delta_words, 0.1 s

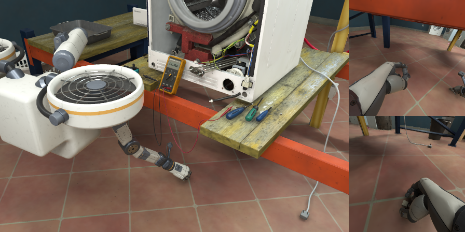R 71 1224 1350, 17 86 48, 94 0 -35, 21, tips 14 20 124, 15 68 125, 6 44 74, -10 40 66, -21 39 60. L -364 982 1415, 72 69 -8, -20 9 -98, 0, tips 33 -78 94, 28 -110 122, 6 -40 64, -10 -38 59, -22 -38 55. Camera 1238, 1 53 85, 100 -1 0

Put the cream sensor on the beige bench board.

R left 2 down 1 tipaway 0 close 15t501504501i500503501m500500500r500500500l500500500 L right 0 tipaway 0t500500501i500500500m500500500r500501500l500500500
